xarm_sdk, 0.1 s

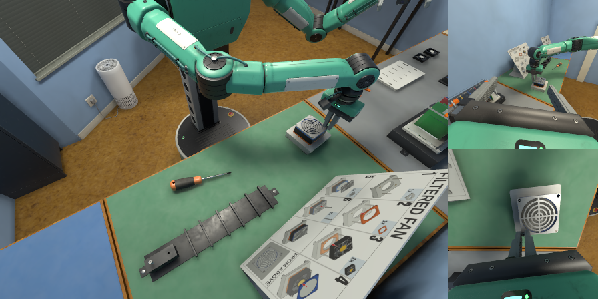R 666 128 80, 0 0 -100, -99 -16 0, 7. L 542 466 324, 52 -83 -18, -85 -48 -23, 110. Base. Camera 884 -405 630, -49 27 -83, 53 85 -4
right.set_servo_cartesian([666.0, 128.2, 79.6, 180.0, 0.2, -80.9])
right.set_gripper_position(55)
left.set_servo_cartesian([541.8, 466.3, 324.2, -128.1, -72.7, -111.2])
left.set_gripper_position(850)
base.move(0.0, 0.0, 0.0)

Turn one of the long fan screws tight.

right.set_servo_cartesian([665.6, 127.8, 79.6, 179.4, 0.1, -104.9])
right.set_gripper_position(3)
left.set_servo_cartesian([541.7, 466.2, 324.1, -128.0, -72.6, -111.4])
base.move(-0.1, 0.0, 0.0)
